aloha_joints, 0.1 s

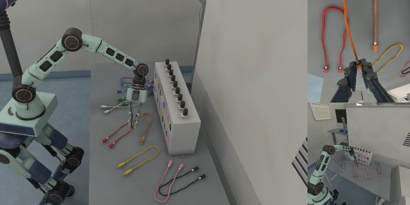R joints -25 42 -14 81 -25 70 118, 578 -1 942, -3 -56 -83, 100 -6 1, 13. Torso joints 308. Base. Camera 778 -1038 1972, -7 76 -64, 99 14 5
[-0.435, 0.727, -0.246, 1.420, -0.437, 1.221, 2.064, 0.10, 0.308, 0.000, 0.000, 0.000]

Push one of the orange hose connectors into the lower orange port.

[-0.509, 0.539, -0.221, 1.628, -0.560, 1.094, 1.928, 0.05, 0.308, 0.000, 0.000, 0.000]
